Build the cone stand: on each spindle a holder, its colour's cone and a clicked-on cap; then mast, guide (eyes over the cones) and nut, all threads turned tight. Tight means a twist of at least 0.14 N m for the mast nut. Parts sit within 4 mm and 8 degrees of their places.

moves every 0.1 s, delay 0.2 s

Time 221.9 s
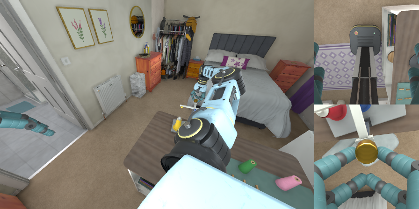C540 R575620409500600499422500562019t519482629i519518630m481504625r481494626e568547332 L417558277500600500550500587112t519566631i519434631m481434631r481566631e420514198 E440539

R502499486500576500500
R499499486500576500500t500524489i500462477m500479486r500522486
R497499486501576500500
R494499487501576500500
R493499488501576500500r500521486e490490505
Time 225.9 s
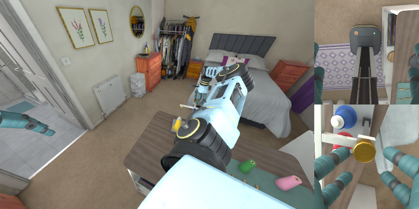C540 R577620406500600499499501600039t518472631i519528631m481527631r481473631e570543330 L417558277500600500550500587112t519566631i519434631m481434631r481566631e420514198 E440539

R493501506501426500500
R492501503500426500500
R491501502500430500500
R493500499500450500500
R496500498500473500500
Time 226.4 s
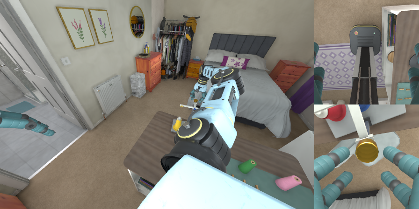C540 R574620410500600499412500548040t518472631i519528631m481527631r481473631e568548333 L417558277500600500550500587112t519566631i519434631m481434631r481566631e420514198 E440539

hold
hold
hold
hold
R500500495501500500500t500512500i500489500m500489500r500512500
R500500495501501500500
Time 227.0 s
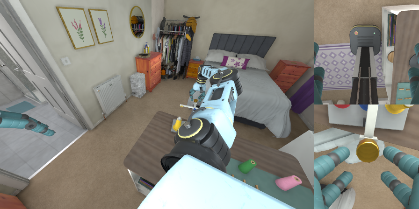C540 R573620411500600499401500516040t518472631i519528631m481527631r481473631e567549334 L417558277500600500550500587112t519566631i519434631m481434631r481566631e420514198 E440539

Rt500511500i500489500m500489500r500511500
Rt500507498i500489497m500490497r500511496
R501500496500501500500t500517492i500472487m500476488r500525487
R501501496500502500500t500526485i500460475m500466477r500535476
Rt500523487i500463478m500476484r500524484
